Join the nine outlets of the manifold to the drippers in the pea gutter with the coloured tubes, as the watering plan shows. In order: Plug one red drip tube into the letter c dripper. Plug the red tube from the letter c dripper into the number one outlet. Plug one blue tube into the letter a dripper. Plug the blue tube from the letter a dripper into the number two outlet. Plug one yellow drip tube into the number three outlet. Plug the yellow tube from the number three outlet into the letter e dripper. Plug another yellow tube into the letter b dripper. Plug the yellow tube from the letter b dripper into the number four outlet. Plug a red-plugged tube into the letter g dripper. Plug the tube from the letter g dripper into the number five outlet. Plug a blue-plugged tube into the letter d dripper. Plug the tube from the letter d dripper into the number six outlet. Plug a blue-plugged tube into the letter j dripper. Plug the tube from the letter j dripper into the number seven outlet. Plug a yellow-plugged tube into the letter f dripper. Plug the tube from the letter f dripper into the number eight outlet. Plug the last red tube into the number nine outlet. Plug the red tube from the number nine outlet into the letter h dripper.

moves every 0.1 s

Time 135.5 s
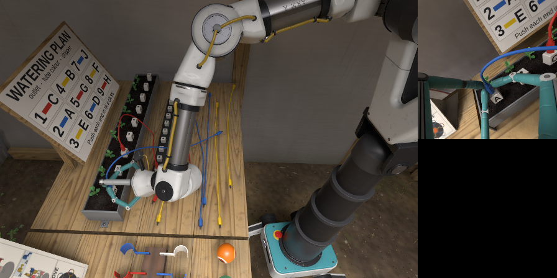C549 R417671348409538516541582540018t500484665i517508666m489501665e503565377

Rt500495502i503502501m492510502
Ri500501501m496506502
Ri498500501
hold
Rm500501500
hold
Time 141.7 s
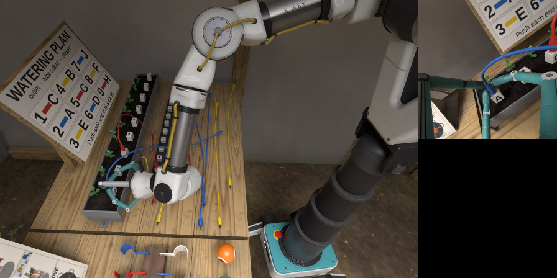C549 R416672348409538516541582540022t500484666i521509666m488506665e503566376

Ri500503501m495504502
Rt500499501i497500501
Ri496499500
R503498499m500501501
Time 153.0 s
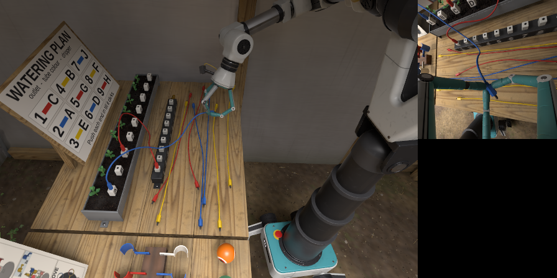C549 R497665416461586466553551568008t500491665i512509668m493502665e597580484

R475431485478513524500
R471433484478512525500
R466438481479510525500t500505498i489492494m507498497
R458444476480508525500
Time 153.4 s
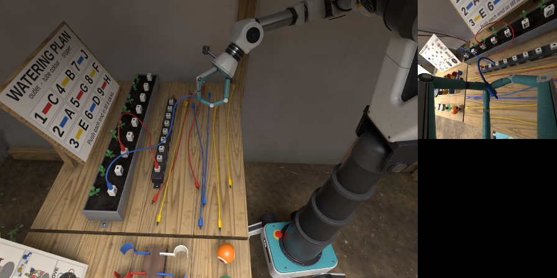C549 R486643411437563455543577547008t500491665i512509668m493502665e611587480

R451448472481507526500
R447451469481507526500
R446453468481507526500
R446453467482508526500
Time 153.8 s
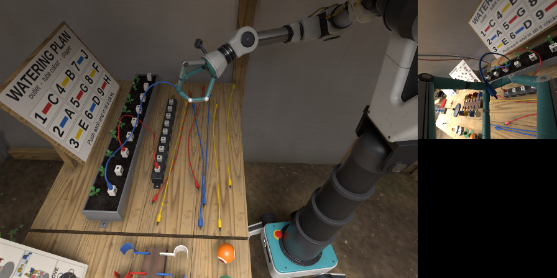C549 R468626402420534450523593527008t500491665i512509668m493501665e610602471

R447455467483508526500
R450462468485508525500
R457478471488507521500
R470511477495506515500
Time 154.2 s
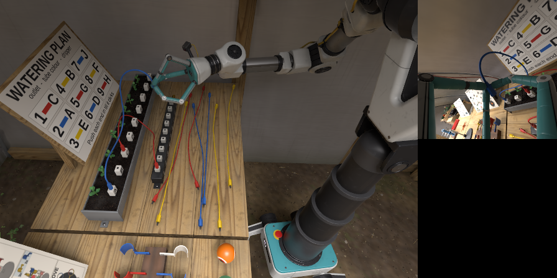C549 R452614394411505454500599511008t500491665i512509668m493501665e602623452

R483542483502504508500
R494569489508503503500
R500582492511502500500
R502589494512502498500
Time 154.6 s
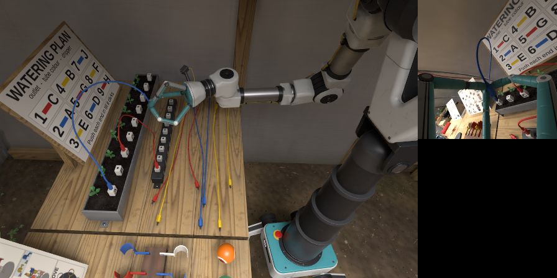C549 R449635391410505457496598518007t500491665i512509668m493501665e603637426

R502589495512502498500
R502585495512501497500
R502579494511501498500
R500569494509501498500
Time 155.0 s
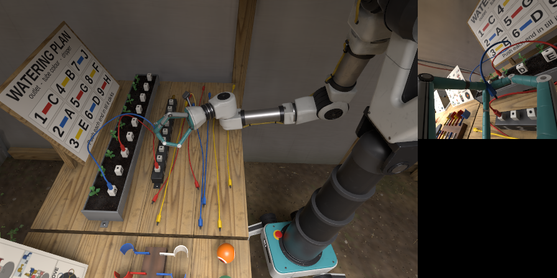C549 R449662390409512459499595530007t500491665i512509668m493501665e603641409

R497559494507501498500
R494546495
R494534495
R496520497
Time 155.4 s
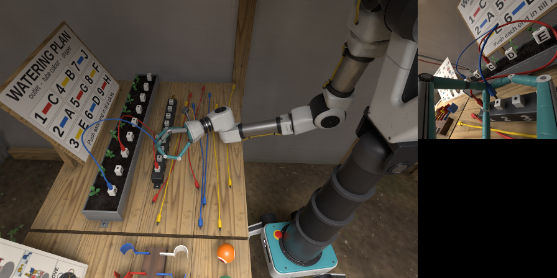C549 R447677388409515460500594534007t500491665i512509668m493501665e598642400

hold
hold
R501500499
hold
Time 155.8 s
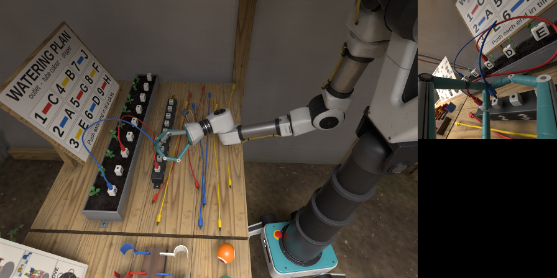C549 R447678388409515461501594534007t500491665i512509668m493501665e597642399

hold
hold
R501500493501500502500
R501501488501499504500t500504498i491493495m506499498
R500503486i492493495m505500498
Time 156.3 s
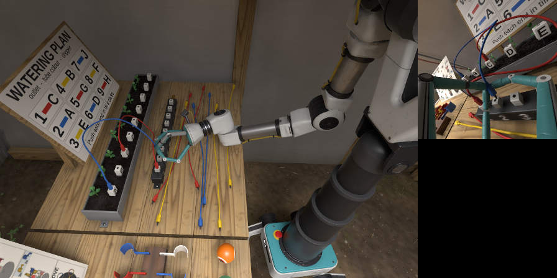C549 R447679387409514460499594535008t500491665i512509668m493501665e596642398

R499503490500500503500t500503499
R499503494500500502500i493494495m504500498
R499504496i493494496m504500499
R499504497t500503499
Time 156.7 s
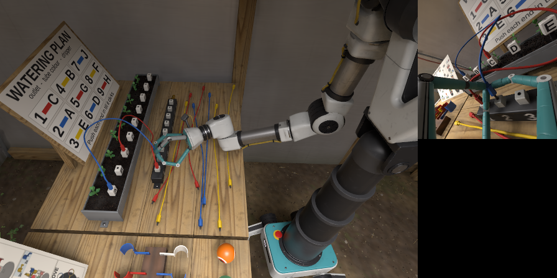C549 R446680384409511460496594535008t500491666i512509668m493502666e594642394

R499504497
R500503498t500502499
R502502499501500499500
R504501500506499495500
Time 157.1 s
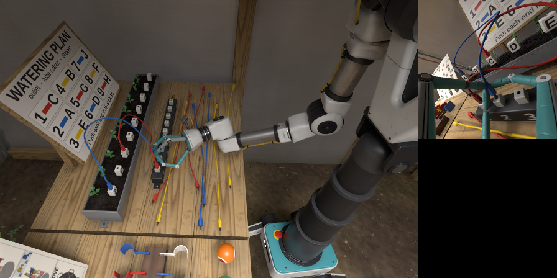C549 R446681384409512460496594535008t500490666i512508669m493501666e593642393

R505501500512499490500t500503499
R506500500517498486500i493495496e513495561
R507500500519497485500e507490579
R507500501514498489500e502489568
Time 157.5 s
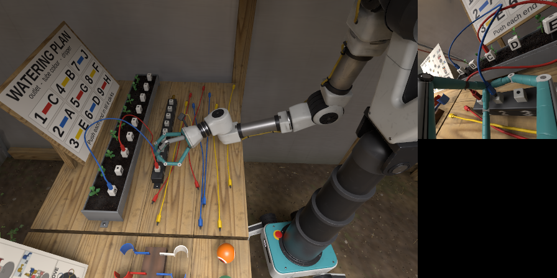C549 R447683384412529461507587548009t500490666i513508669m493501666e597641408

hold
hold
R503499499501499499500
hold
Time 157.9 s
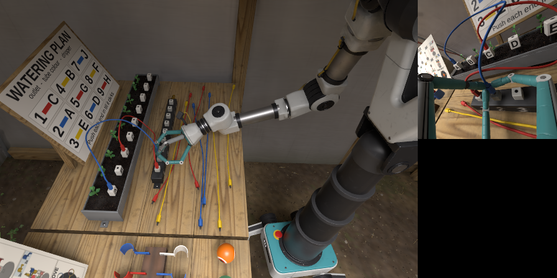C549 R448683384414536463511583554008t500491666i513508669m493501667e597639419

hold
hold
R502501499t500503499i491495494m506501496
R502502499t500507497i486493492m510498494
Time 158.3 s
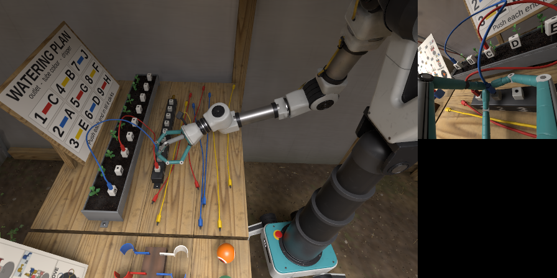C549 R448683384415536462511583555008t500491666i513508669m493501667e597639419

R502504499t500509496i484491490m512497492
R501505500i483491490m512497492
R501507499
R502509499i483492490
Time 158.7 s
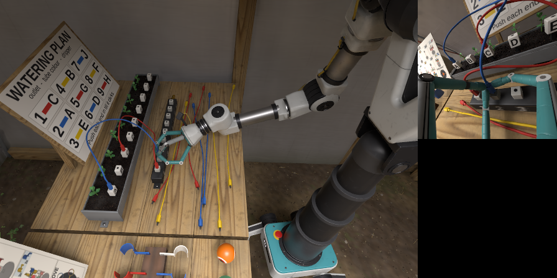C549 R448685384415536462511583555006t500492665i513507668m495499665e597639418

R503509499m509498494
R504509500
R503508499t500508495i483492490
R502506498
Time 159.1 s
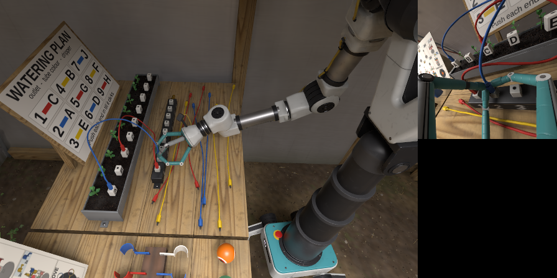C549 R448686384415536463511583555006t500492665i514506668m495498665e597639417

R501504497
R500504498
hold
R501503500
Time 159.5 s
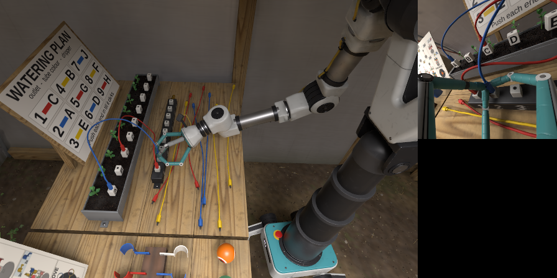C549 R448686384415536463511583555006t500491665i514505668m495498665e596640417

R502503500
hold
R502503499
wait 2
R502504499
R502505499
R502506499
R502507499
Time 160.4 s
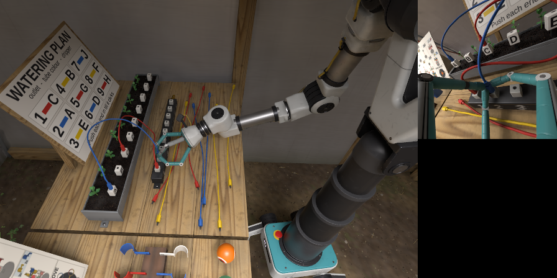C549 R448687384415536463511583555006t500491665i514505668m495498665e596640416

R502507499
hold
hold
hold
R501502499
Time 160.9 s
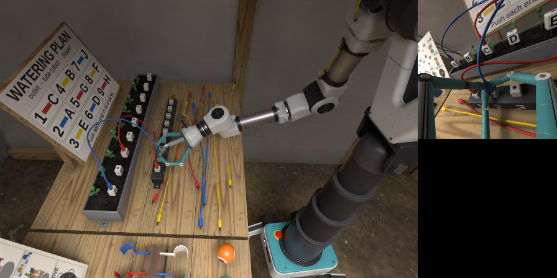C549 R448687384415536463511583555007t500491665i515504668m495498665e596640416

R501498499
R501497499t500505498i487497494m504502497
R501496499t500496501i496502498m495508501
R501495499t500490502i502505499m489511502
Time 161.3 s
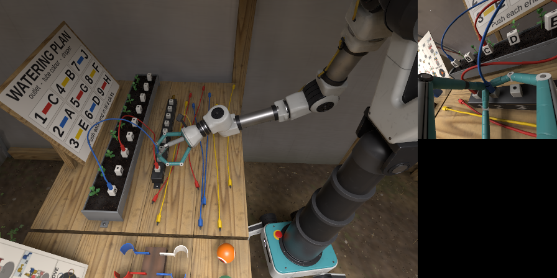C549 R448686384415537463512583555008t500491665i515505668m494499665e596639418

R501494499t500489503i503505500m488511503
Rt500491502i503504499m489510503
Rt500497501i502502500m492508503
Rt500501500i501500500m494507502
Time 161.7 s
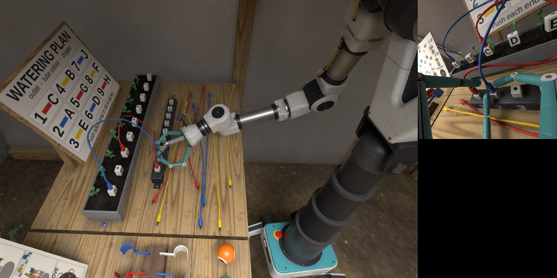C549 R448685384415537462512583555030t500479668i518510667m481511667e597639418

Rt500501500i500499500
Rt500501500m502498500
Ri499500500m504496499
hold
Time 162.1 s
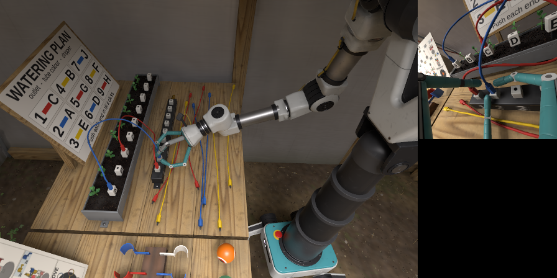C549 R448685384415536462511583555029t500480668i518510667m480512668e597639418

Rm503498499
hold
R501497500m503499500
hold
hold
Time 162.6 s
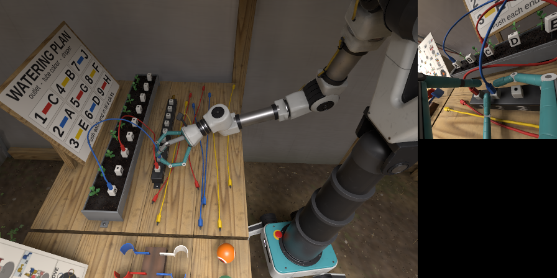C549 R448685384415536462511583554027t500480668i517510667m482510668e597639418

hold
Rm502500499
R500499499
hold
R502498500m501501500
R504497501
R509496503m501502501
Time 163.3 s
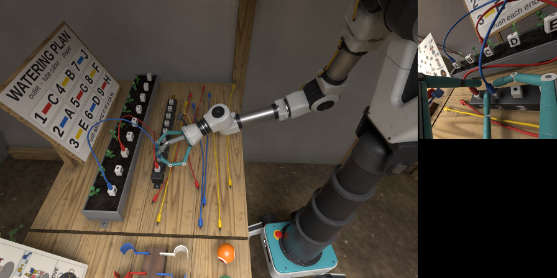C549 R448685384415536462511583554026t500480668i517510667m484509667e597639419

R514494505m500502501
R521490508m499501500
R528486511
R535481513500498498500t500501499i499499499m501498499e530487532
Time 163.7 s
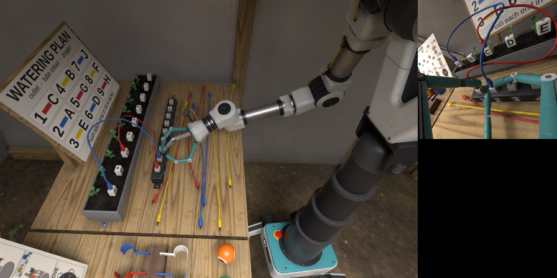C549 R455682387415536463512583555027t500480668i517510667m483510667e602638422

R542477512500493493500t500504498i496497498m505496498e526477553
R544476505500491486500t500501500i499499500m501499500e518473558
R544480495498492478500t500504498i496498498m504498498e510476548
R542485486496496472500t500499501i501501501m498501501e503484530
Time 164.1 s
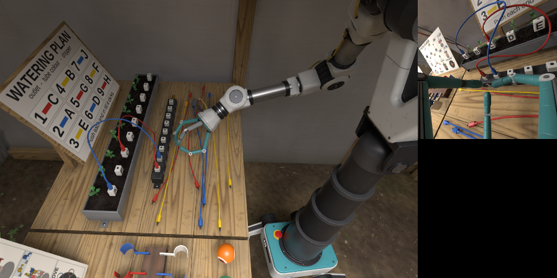C549 R468676388424548456519581555018t500484666i514508665m487508666e610631437

R543488479495499465500i501501501e495491518
R546489475494501460500i502501502
R546491474493506458500
R544494475493513457500
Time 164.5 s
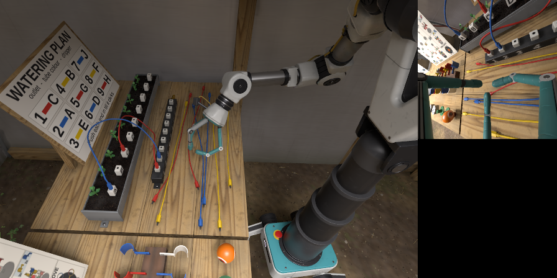C549 R484675380447570453552571548023t500482667i516509667m485509667e608629441

R540499477494523459500e482512481
R535503478495533461500e486518467
R531507480497540463500e490521455
R529508481499544465500e490522449
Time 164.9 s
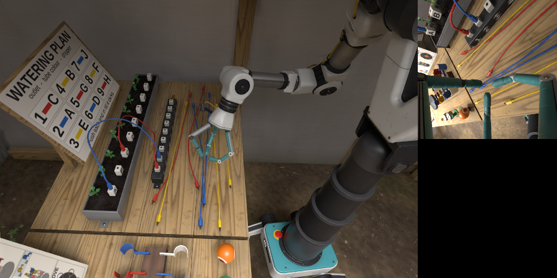C549 R496677374465586462588544519023t500482667i516509667m485509667e604634433

R528509482501547467500e490519450
R528510482502549470500e484512467
R528510482505551473500e478505486
R527510483507551476500e471501500
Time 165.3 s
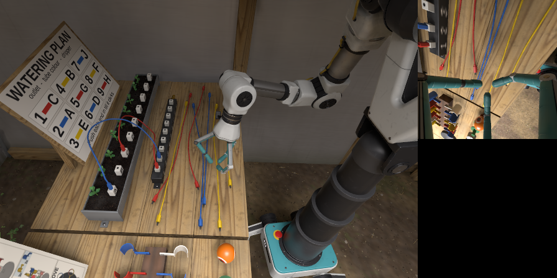C549 R505682370479595479594514470023t500482667i516509667m485509667e600638421

R527512484508550478500e467499503
R525514485508547480500e467499501
R523520486508539483500e472498502
R520526488508530487500e477497504
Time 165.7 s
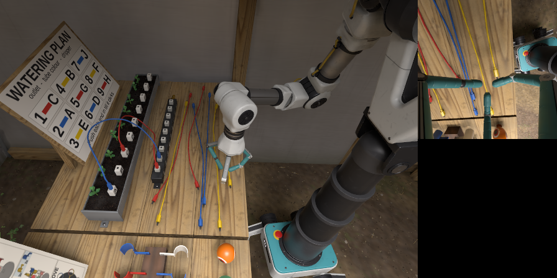C549 R514687366493600494571501430023t500482667i516509667m485509667e590638421

R517531490506521490500e482496507
R514531492505514494500e486496508
R510522495503508496500e491497507
R506512497
